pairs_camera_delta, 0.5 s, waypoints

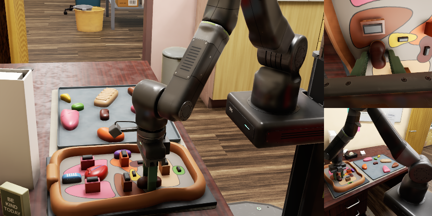R -32 180 1067, -4 91 42, -25 -41 88, 42. Camera 1401, 5 -91 -42

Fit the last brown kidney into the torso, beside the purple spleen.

position x=+1 y=-46 z=-18 rotation rx=+0.0 ry=-0.5 rz=-0.2 grip=+8
